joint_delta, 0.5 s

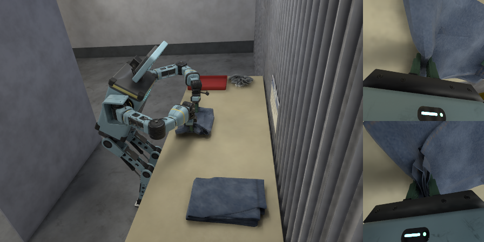R joints 117 33 -92 104 91 -73 70, 494 -76 57, 1 25 -97, -1 97 25, 22. L joints 119 46 -95 109 94 -73 -119, 490 164 56, 1 -24 -97, -1 -97 24, 15. Torso joints 363. Base. Camera 855 -1594 1127, -23 81 -54, 97 21 -10

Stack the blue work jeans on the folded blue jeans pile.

R559475514485547438514491 L560482514493547444515493 B500500500
